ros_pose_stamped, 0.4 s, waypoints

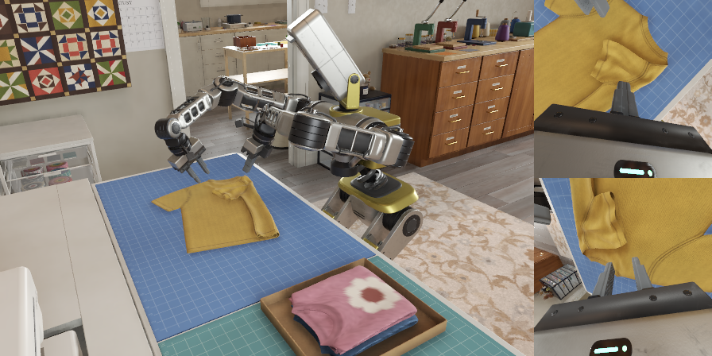R 463 -209 841, -46 -11 -88, 86 21 -47, 32. L 329 -138 859, 28 -36 -89, -86 -51 -6, 0. Base. Camera 865 993 1395, -43 -80 -42, -87 49 -3
right_pose: {position: {x: 0.4627, y: -0.2091, z: 0.8409}, orientation: {x: -0.599, y: -0.762, z: 0.191, w: 0.152}}
right_gripper: {position: 0.0320}
left_pose: {position: {x: 0.3288, y: -0.1376, z: 0.8590}, orientation: {x: 0.842, y: -0.487, z: 0.217, w: 0.089}}
left_gripper: {position: 0.0000}
base: {forward: 0.0000, left: 0.0000, turn_left: 0.000}

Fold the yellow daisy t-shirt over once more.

right_pose: {position: {x: 0.4969, y: -0.2163, z: 0.8484}, orientation: {x: -0.604, y: -0.773, z: 0.151, w: 0.121}}
left_pose: {position: {x: 0.3883, y: -0.0686, z: 0.8728}, orientation: {x: 0.798, y: -0.577, z: 0.162, w: 0.068}}
left_gripper: {position: 0.0350}
base: {forward: -0.0001, left: 0.0000, turn_left: 0.000}
